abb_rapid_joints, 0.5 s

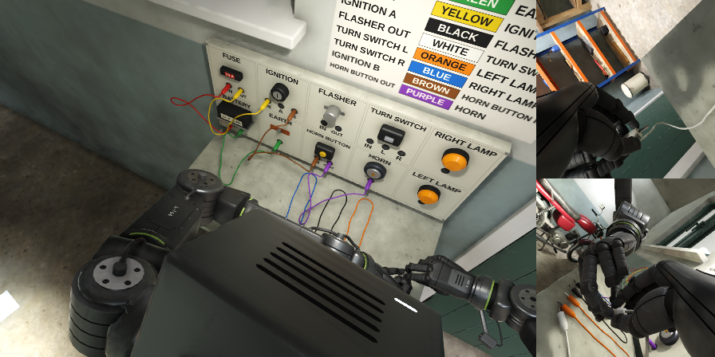R joints 41 66 -68 102 149 -48 -108, 419 -165 125, 14 57 -81, -8 82 56, 4, tips 12 30 105, 20 47 105, 5 45 105, -8 35 48, -18 34 44. L joints 54 21 -91 109 29 -31 -61, 412 -152 111, 76 -51 -40, 63 71 30, 7, tips 12 -28 105, 21 -47 106, 5 -49 105, -8 -36 47, -18 -35 43. Torso joints 765. Base. Camera 75 -8 868, 47 26 -84, 48 -88 -1
T_ROB_R: MoveAbsJ [41.5,66.4,-68.0,102.0,148.6,-47.8,-108.5], vmax, fine, tool0;
T_ROB_R: g_MoveTo 3.9;
T_ROB_R: Set_thumb [12.1,29.5,104.8];
T_ROB_R: Set_index [20.4,46.6,105.1];
T_ROB_R: Set_middle [5.1,45.4,105.2];
T_ROB_R: Set_ring [-8.0,34.6,48.2];
T_ROB_R: Set_little [-17.8,33.9,43.6];
T_ROB_L: MoveAbsJ [54.1,20.9,-91.2,108.8,29.1,-30.7,-61.2], vmax, fine, tool0;
T_ROB_L: g_MoveTo 7.3;
T_ROB_L: Set_thumb [11.9,-28.0,104.9];
T_ROB_L: Set_index [20.9,-47.2,105.8];
T_ROB_L: Set_middle [5.1,-48.6,104.6];
T_ROB_L: Set_ring [-8.4,-35.8,47.3];
T_ROB_L: Set_little [-18.1,-34.8,42.9];
Set_torso [765.0];
Set_base [0.0,0.0,0.0];

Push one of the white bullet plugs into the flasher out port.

T_ROB_R: MoveAbsJ [41.5,66.3,-68.0,102.0,148.6,-47.7,-108.5], vmax, fine, tool0;
T_ROB_R: g_MoveTo 0.0;
T_ROB_R: Set_thumb [14.3,39.7,101.7];
T_ROB_R: Set_index [19.2,42.1,103.2];
T_ROB_R: Set_middle [5.4,41.6,103.3];
T_ROB_R: Set_ring [-9.0,35.5,47.3];
T_ROB_R: Set_little [-17.7,34.4,43.2];
T_ROB_L: MoveAbsJ [54.1,20.8,-91.2,108.7,29.2,-30.6,-61.2], vmax, fine, tool0;
T_ROB_L: g_MoveTo 16.8;
T_ROB_L: Set_thumb [12.0,-22.0,104.2];
T_ROB_L: Set_index [20.9,-53.8,105.0];
T_ROB_L: Set_middle [5.2,-55.9,104.3];
T_ROB_L: Set_ring [-8.6,-35.2,46.9];
T_ROB_L: Set_little [-17.5,-34.1,43.4];
Set_base [0.0,-0.1,0.0];
